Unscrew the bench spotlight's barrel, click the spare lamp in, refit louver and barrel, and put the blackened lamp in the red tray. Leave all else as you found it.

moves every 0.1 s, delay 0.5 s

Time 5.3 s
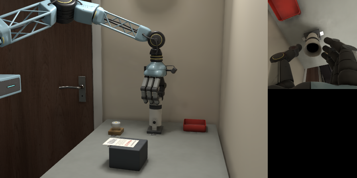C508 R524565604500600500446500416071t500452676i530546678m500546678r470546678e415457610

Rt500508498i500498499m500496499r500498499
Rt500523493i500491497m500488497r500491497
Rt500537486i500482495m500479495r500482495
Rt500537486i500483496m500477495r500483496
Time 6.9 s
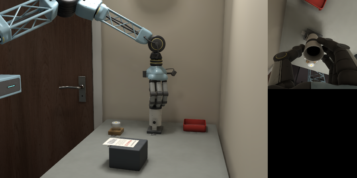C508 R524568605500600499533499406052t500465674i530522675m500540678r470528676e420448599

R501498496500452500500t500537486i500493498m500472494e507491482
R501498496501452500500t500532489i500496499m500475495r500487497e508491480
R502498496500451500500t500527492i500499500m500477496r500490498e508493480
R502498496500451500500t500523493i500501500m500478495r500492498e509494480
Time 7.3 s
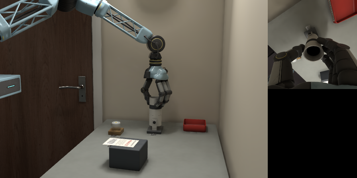C508 R523568605500600500586500449052t500465674i530522675m500540678r470529676e422444592

R503498496500450500500t500521494i500502500r500493498e509495480
R503498497500450500500t500519496i500502501m500480496r500494499
R503498497500450500500t500518496i500502501r500495499
R503498497500450500500t500517496m500481496
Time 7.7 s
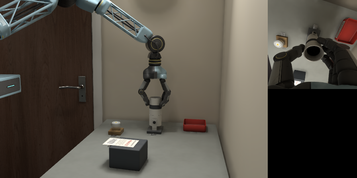C508 R523568604500600500600500506052t500465675i530522675m500540678r470529676e424441587

R503498498500449500500t500516496m500482496r500496499
R503498498500449499500t500515497m500483497r500497499
R503498499500449499500t500514497i500501500
R503498499500450499500e507500483
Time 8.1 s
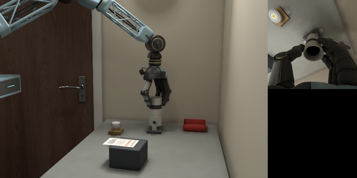C508 R523568603500600500565500576053t500464675i530525676m500540679r470529677e428438577

R503498499500450499500t500513497i500502500m500484497r500497499
R503498500500449499500
R503498500500449500500t500510498i500501500m500487498r500498499
R502498500500449500500t500504499i500499500m500495499r500499500
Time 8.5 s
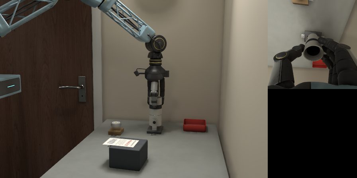C508 R523568603500600500508500600053t500464676i530525676m500540679r470529677e431437571

R502498501500450499500t500499500i500499500m500500501r500500501
R501498501500462499500i500501500m500501500r500501500e505501488
R501498500500482500500t500499500
R500500500t500499500m500500499r500501499
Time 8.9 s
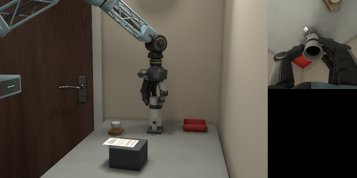C508 R524568603500600500440500580054t500464676i530527676m500540679r470530677e434437563

Rt500497500i500503500m500502500r500503500
Rt500494500i500509501m500506500r500509501
R499500500500506500500t500493500i500513501m500507499r500511501
R499500500500524500500i500512501m500504499
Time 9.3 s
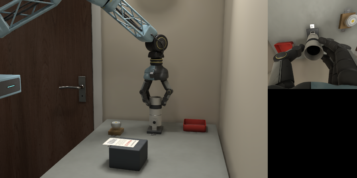C508 R524567603500600500405500532057t500462676i530527676m500543679r470531677e437439556

R499500499501541500500m500500499r500505500
R499499499500549500500m500498500
R500499499500550500500m500497500e491497521
R500499500500550500500m500497500
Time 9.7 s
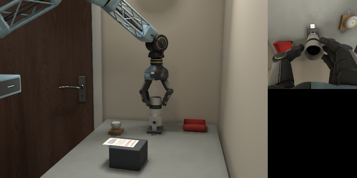C508 R524568603500600500406500534066t500458676i530535677m500547679r470538678e437439556

R499500500500549500500m500497500
R499500500500549500500m500497500
R499500500500550500500m500498500
R499500500500550500500i500501500e491502521
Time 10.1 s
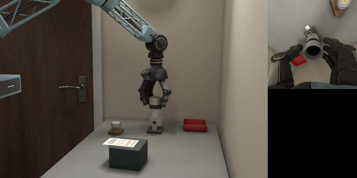C508 R524568603500600500438500578069t500455676i530542678m500547678r470543678e435438560

R499500500500550500500
R499499501500549500500
R499500501500549500500
R499500501501550500500
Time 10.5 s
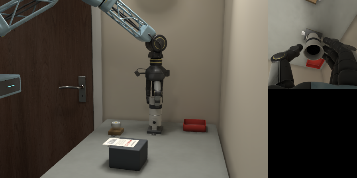C508 R524568603500600500504500600066t500455676i530542678m500544678r470543678e432437569

R499500500501550501500e493506520
R500500500500548501500
R500501501500547500500
R500500501500548500500
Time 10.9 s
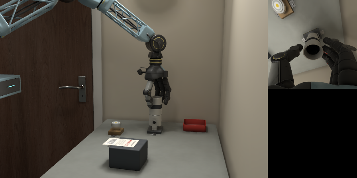C508 R524567603500600500569500572066t500455676i530543677m500544678r470543678e428438577

R500499500500548500500
R501500501500547500500
R501501501500547500500
R500500500500548500500e493510518
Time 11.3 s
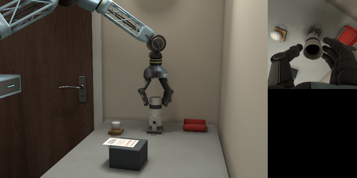C508 R524568603500600500600500510066t500455676i530543677m500544678r470543678e425440585

R500500499500548500500
R500501500500547500500
R501500500500547500500
R501499499500546500500e495511515
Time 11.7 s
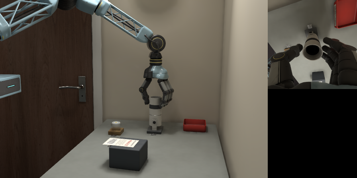C508 R524568604500600500578500437066t500455676i530543677m500544678r470543678e422444593

R501500500500546500500t500503500i500498500m500497500r500498500
R501501500500546501500t500505500i500496500m500495500r500495500
R500501499500544501500m500495500e496512512
R500500498500531500500t500505500i500496500m500495500r500495500
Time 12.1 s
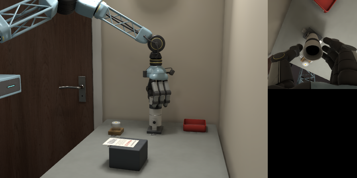C508 R524568604500600500520500402066t500455676i530543677m500544678r470543678e420448599

Rt500505500i500496500m500499500r500496500
Ri500496500
Rt500511498i500496500m500493499r500495500
Rt500526492i500489498m500484497r500488497
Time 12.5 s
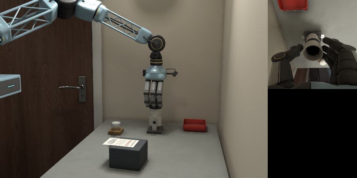C508 R524568604500600500463500407060t500458676i530541678m500541678r470540678e419452604

R500500499500500500500t500539485i500482495m500476494r500481495
R499500499500499500500t500537485i500484496m500475494
R498499498500485500500t500536486i500489498m500471493r500486497
R498499498500467500500t500530489i500496500m500476495r500489498
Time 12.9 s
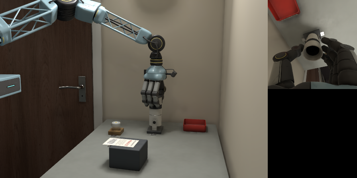C508 R524568604500600500446500416056t500461676i530537678m500540678r470536678e418454606

R498499498500457500500t500525492i500499500m500479496r500492498e503489489
R498499498500454500500t500521494i500502501m500482497r500495499
R498499497501453500500t500517495i500504501m500484497r500497499
R499499497501452500500t500514497i500504501m500485498r500498500
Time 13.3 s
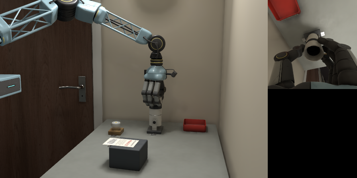C508 R525568604500600500447500415052t500466675i530524675m500541678r470528676e418454606

R499499497500452500500t500513497m500483497e505490486
R499499497500452500500r500498500
R499499497500451500500m500484497r500499500
R500499497501451500500t500513497
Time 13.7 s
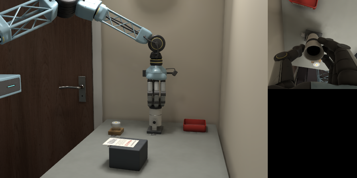C508 R524568605500600499505499400053t500465675i530525676m500541678r470528677e419450602

R500499497500451500500m500485497e506491483
R501499497500452500500
R501499497500452499500
R501499497501452499500
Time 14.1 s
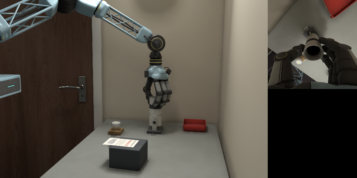C508 R524568604500600500567500426053t500464676i530528677m500541678r470528677e421446596

R502499497500451500500e507494483
R502499497500450500500
R502499497500449499500
R502499497500449499500
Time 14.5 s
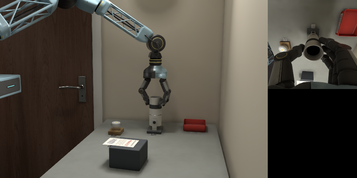C508 R523568604500600500600500494053t500464676i530528677m500540678r470528677e424441587

R503499498500450500500
R503499498500450500500e508498482
R503498499500449499500
R503498499500449499500
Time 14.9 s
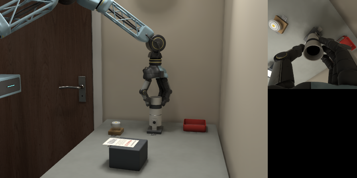C508 R523568603500600500585500553053t500464676i530528677m500540678r470528677e426439582

R503499499500450500500t500512497
R503498500500450500500
R502498500500449499500
R502498500501449499500t500510498m500486498r500499500e507501482
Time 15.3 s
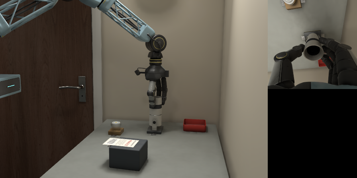C508 R523568603500600500529500596053t500464676i530528677m500541678r470529677e429438574

R502498500500449500500t500505499m500494499
R501498501500450500500t500499500m500499500r500500499
R501499500500459500500i500501500m500501500r500501500
R500499500500478500500t500499500
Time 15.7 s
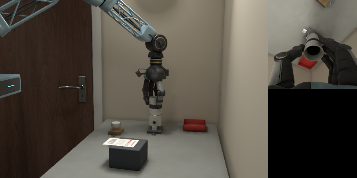C508 R524568603500600499459501591053t500464676i530528677m500541678r470529677e433437566

Ri500502500m500501500r500501500
Rt500498500i500503500m500501500r500502500
Rt500494499i500508500m500505499r500508500
R500500500501505500500t500490500i500512501m500507500r500512501
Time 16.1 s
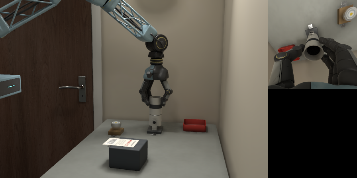C508 R524567603500600500409500542056t500463676i530528677m500542679r470529677e436438558

R499500500500522500500t500493500m500505500
R499500499500539500500i500507501m500501500
R499499500500548500500t500499500r500503500
R499499499500550500500m500498499
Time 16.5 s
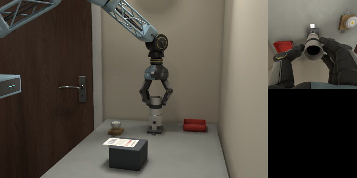C508 R524567603500600500405500531059t500462676i530531677m500544679r470531677e437439556

R499499499500550500500m500497500e491498521
R499500500500550500500m500497500
R499500501500550500500m500497500
R499500500500550500500m500497500
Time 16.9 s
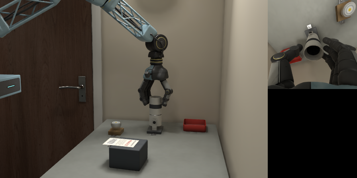C508 R524567603500600500429500570071t500454676i530542678m500549678r470542678e435438561

R499500500500550500500
R499500500500549500500e492502521
R499500501500549500500
R499500501500550500500
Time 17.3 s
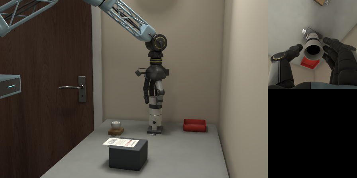C508 R524567603500600500485500599068t500454676i530543678m500546678r470543678e432437567

R499500501500550500500
R500500500501549500500
R500500501501548500500e493507519
R500500500500548501500
